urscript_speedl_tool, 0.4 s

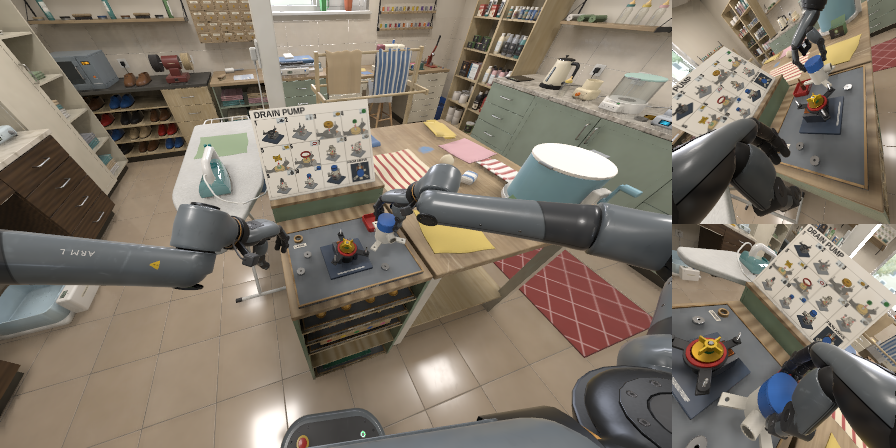R 158 484 488, -1 100 0, -54 -1 84, 51, tips 16 13 124, 27 80 125, 6 80 125, -14 42 56. L -158 458 339, 0 100 0, -45 0 -89, 42, tips 17 -17 123, 26 -76 124, 6 -76 124, -13 -40 67. Base. Head -6 46. Camera 619, 0 71 70, 100 0 0

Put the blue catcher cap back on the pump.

speedl(in_tool([0.154, 0.085, -0.141, 0.00, 0.00, 0.00]), a=5) # right
rq_move(160) # right
set_thumb([0.000, 0.000, 0.000]) # right
set_index([0.000, 0.000, 0.000]) # right
set_middle([0.000, 0.000, 0.000]) # right
set_ring([0.000, 0.000, 0.000]) # right
speedl(in_tool([0.000, 0.000, 0.000, 0.00, 0.00, 0.00]), a=5) # left
rq_move(144) # left
set_thumb([0.000, 0.000, 0.000]) # left
set_index([0.000, 0.000, 0.000]) # left
set_middle([0.000, 0.000, 0.000]) # left
set_ring([0.000, 0.000, 0.000]) # left
set_base([0.000, 0.000, 0.000])
set_head([0.00, 0.00])
